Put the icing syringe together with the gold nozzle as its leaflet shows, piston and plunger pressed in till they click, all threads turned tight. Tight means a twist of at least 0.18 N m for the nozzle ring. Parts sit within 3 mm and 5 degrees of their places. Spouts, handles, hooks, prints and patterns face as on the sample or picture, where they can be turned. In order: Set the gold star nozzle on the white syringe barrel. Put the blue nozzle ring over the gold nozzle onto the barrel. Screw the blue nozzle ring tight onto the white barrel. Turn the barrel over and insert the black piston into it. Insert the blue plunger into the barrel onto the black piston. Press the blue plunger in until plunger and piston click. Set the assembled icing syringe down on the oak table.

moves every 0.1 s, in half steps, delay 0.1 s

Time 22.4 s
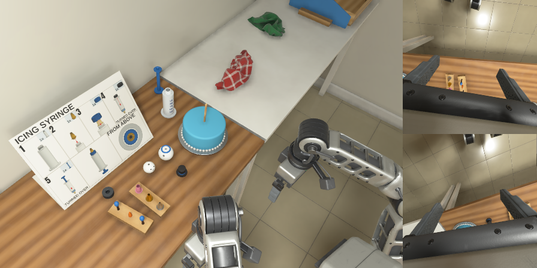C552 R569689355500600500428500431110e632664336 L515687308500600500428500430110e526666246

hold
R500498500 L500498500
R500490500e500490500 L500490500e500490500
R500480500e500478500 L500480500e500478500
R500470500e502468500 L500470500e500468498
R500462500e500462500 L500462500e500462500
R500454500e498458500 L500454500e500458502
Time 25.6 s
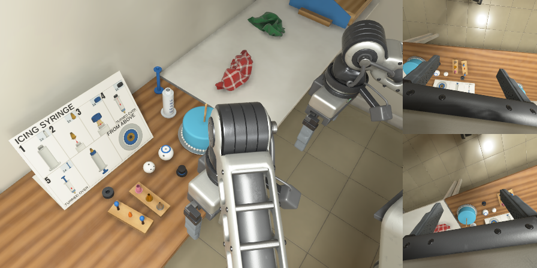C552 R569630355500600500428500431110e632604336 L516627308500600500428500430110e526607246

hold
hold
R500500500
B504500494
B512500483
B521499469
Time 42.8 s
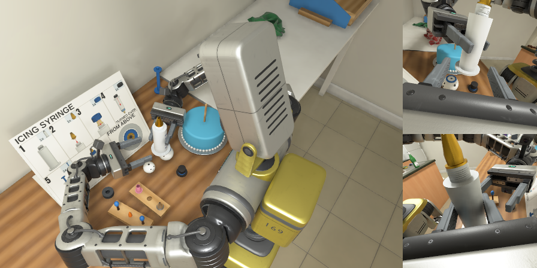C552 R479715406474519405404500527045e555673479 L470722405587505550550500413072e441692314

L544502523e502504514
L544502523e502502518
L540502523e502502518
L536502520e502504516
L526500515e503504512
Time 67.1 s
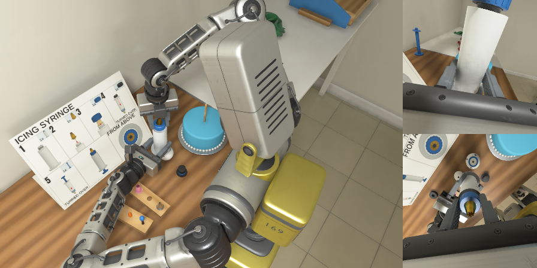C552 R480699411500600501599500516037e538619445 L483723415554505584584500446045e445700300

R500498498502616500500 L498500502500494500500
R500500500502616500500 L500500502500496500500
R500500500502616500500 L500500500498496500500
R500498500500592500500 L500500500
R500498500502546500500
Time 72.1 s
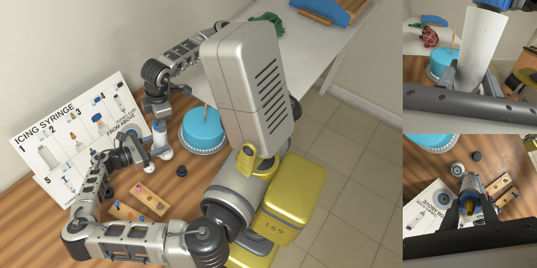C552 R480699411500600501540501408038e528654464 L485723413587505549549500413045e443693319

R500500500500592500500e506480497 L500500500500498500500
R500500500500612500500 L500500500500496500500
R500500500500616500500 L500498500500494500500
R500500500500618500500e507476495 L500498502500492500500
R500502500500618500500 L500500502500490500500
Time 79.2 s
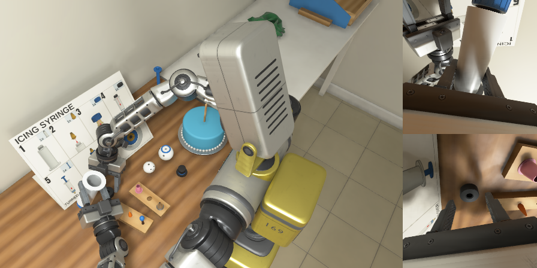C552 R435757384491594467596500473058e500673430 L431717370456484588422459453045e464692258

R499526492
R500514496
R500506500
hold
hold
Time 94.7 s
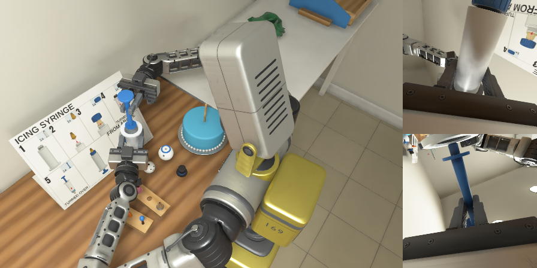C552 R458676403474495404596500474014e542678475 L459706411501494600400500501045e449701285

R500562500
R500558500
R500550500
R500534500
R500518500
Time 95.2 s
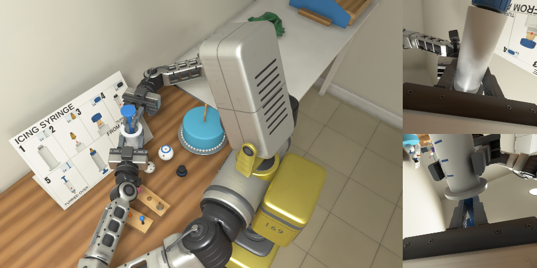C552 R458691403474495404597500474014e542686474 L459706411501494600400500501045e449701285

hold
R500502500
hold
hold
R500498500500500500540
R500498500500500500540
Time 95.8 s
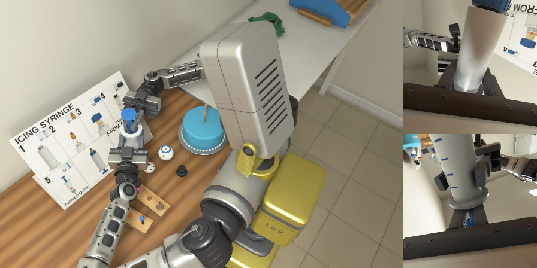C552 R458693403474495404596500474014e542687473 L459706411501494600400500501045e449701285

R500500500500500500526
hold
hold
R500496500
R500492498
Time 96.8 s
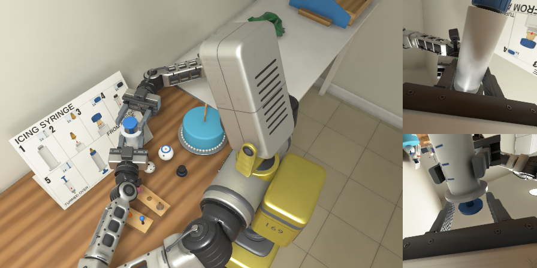C552 R458690402474495404597500474061e542686474 L459706411501494600400500501045e449701285

hold
hold
R500500500500502500460
R500500500500502500460
R500500500500500500460
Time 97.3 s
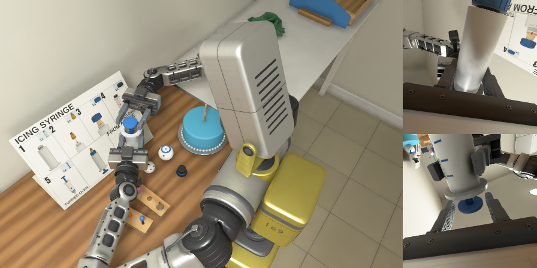C552 R458689402473495404596500473043e542685474 L459706411501494600400500501045e449701285

R500500500500498500490
R500502498500500500490
R500506498500500500490
R500514500
R500522500e496506498
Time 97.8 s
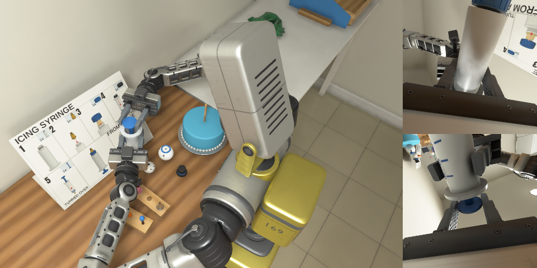C552 R458690402473495404596500473042e542685474 L459706411501494600400500501045e449701285

R500530500e498506498
R500538500
R500542500
R500546500
hold
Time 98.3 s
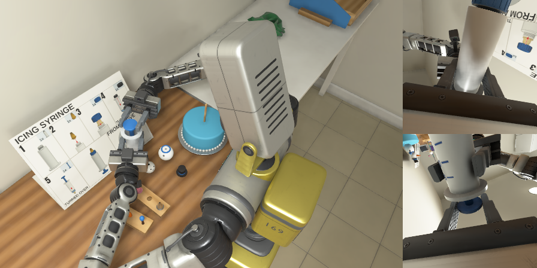C552 R458692402474493404597500474042e542687473 L459708410501497600400500501045e450702284

R500532500
R502514500
R502496500
R500488500
R500488500
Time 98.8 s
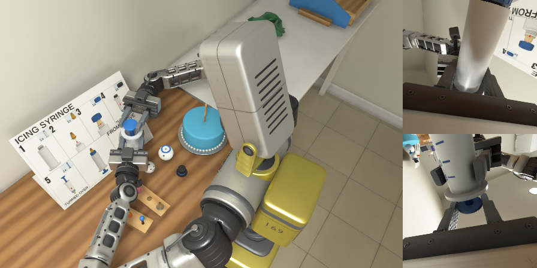C552 R458692402474494404596500474042e542686474 L460706410501495600400500501044e449701284

R500490500
hold
hold
hold
hold
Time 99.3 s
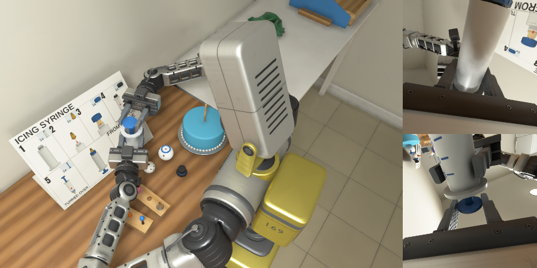C552 R458689402473495404596500473042e542685474 L460705411501494600400500501044e449701285

hold
hold
R500504500
R500510500
R500518500
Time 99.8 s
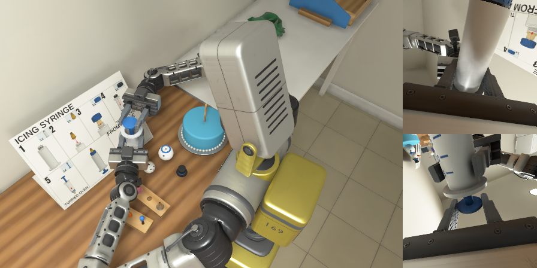C552 R458690402473495404596500473042e542685474 L460705411501494600400500501044e449701285

R500524500
R500528500
R500534500
R500540500
R500546500 L502482502
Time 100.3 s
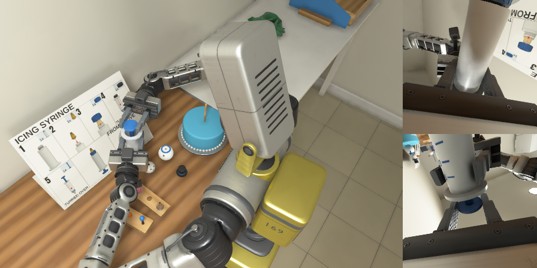C552 R458693402474493404596500474042e542687473 L459708410501496600400500501044e450702284

R500546500
R500542500
R500530500
R500514500
R500496500
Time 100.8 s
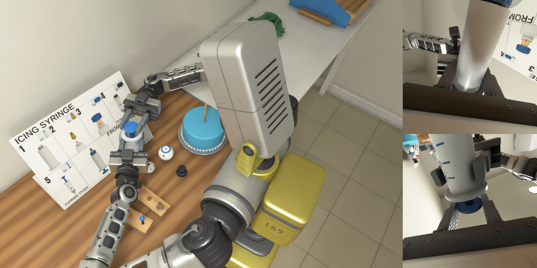C552 R458694402474492404597500474042e542689473 L459709410501497600400500501044e450702284

R500484500
R500482500
R498486500
R498490498
hold
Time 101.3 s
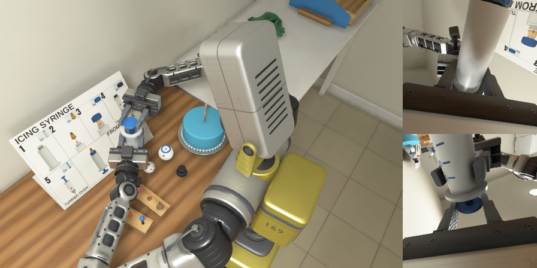C552 R458690402474495404596501474042e542685474 L459704411501493600400501501044e449701285

hold
hold
R500496500498500500518
hold
hold
hold
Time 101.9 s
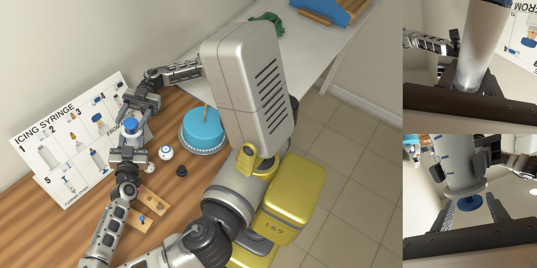C552 R458689402474495404596501474060e542685474 L460705411501494600400500501044e449701285

R500496500
R500490500
R501476506
R506464517
R516456536 L498502498500500504500
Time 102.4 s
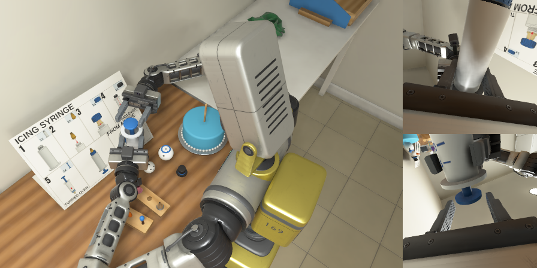C552 R459686403474495404596500474060e542684474 L460705411501494600400500501044e449701285

R527454560 L497504492499498510500
R533456576 L493508477499496526500
R535460579e545472515 L485512456498494552500
R531470564 L478518433495492576500
R521478543 L473520420495490590500
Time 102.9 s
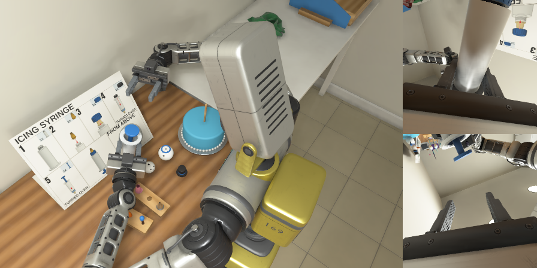C552 R466675420473495404596500473060e552677478 L457708404499496600404472498044e451700279

R513486524500500500500 L470520416492488598500
L466522415490488600500e536452432
L462522415490490600500e535448442
L457524418488492599500
L453530422486492599500
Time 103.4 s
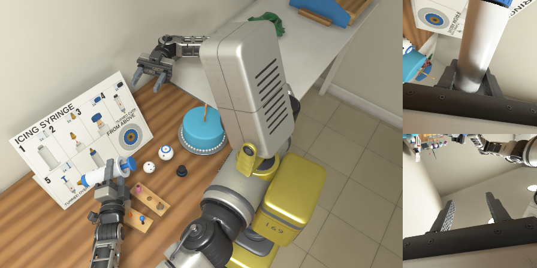C552 R469672425473495404596500473060e556675479 L448714381491499600464407495044e460690261

L448534425484492599500
L448538431482494599500
L443542437480494600500
L440548443480494600500
L442556449478494598500
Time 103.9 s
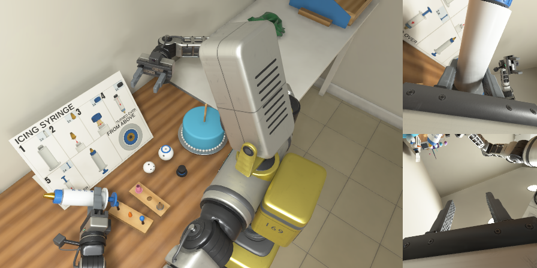C552 R469672425473495404596500473060e555675479 L434724362484503599553416511044e467684253

L444562459477494596500
L447568470477496596500
L456568479478498584500e483532522
L469564488482498564500
L482550496489498541500
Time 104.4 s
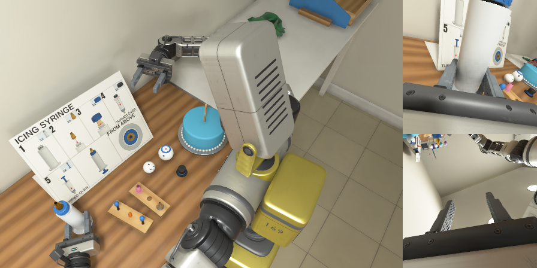C552 R469672425473495404596500473060e555675479 L420741353477505597596486523044e465690255

L494536499494498519500
L498522500
L500512500
L500506500
hold
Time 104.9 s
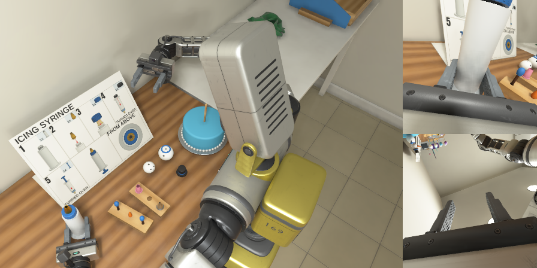C552 R469672425473495404596500473060e555675479 L419749353475506597597500525044e464695259

hold
hold
L502500500500500500536
hold
L500500500
hold
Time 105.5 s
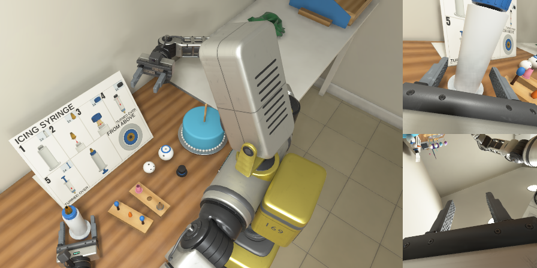C552 R469672425473495404596500473060e555675479 L419749353475506597597500525080e464695259

L500500496
L503500490
L506498481
L508498467
L511496455
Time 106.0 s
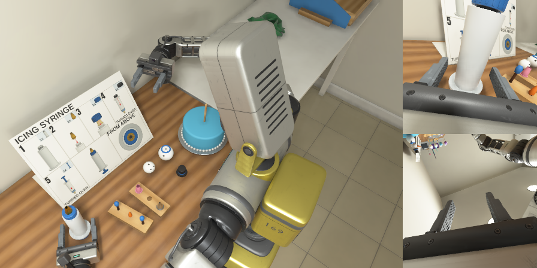C552 R469672425473495404596500473060e555675479 L420748350475506597597500525080e464694258

L514492447
L515486443
L513480443
L512482453
L510486469
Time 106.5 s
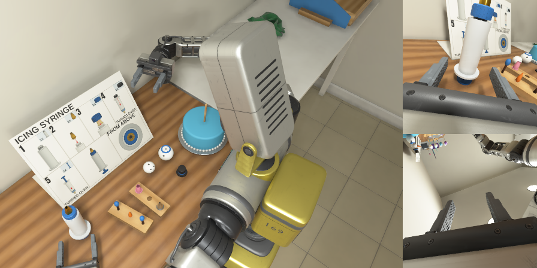C552 R469672425473495404596500473060e555675479 L423745335475506597597500525080e469686251

L504492484
L501496494
hold
L500500500
hold
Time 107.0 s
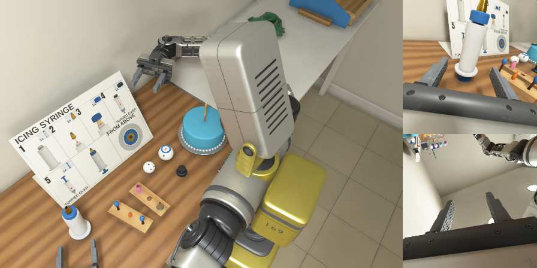C552 R469672425473495404596500473060e555675479 L424744332475506597597500525080e471683250

hold
hold
hold
hold
hold
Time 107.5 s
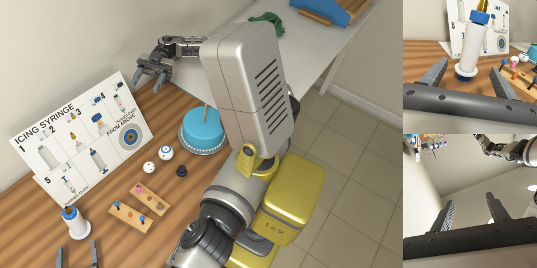C552 R469672425473495404596500473060e555675479 L424744332475506597597500525080e471683250

done
